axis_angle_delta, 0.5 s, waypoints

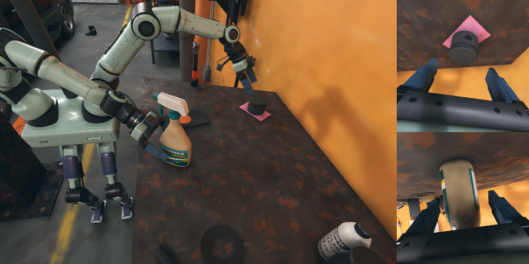R 289 429 66, 45 76 -47, -86 51 0, 94. L 37 787 123, 27 51 -82, -88 47 0, 94. Camera 744 411 559, -71 16 -69, 17 98 6

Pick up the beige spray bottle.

right position: 0.7 1.2 -0.7; rotation: 0.10 0.07 0.99 0.5
left position: -0.1 -0.2 0.4; rotation: -0.84 0.38 -0.40 0.1
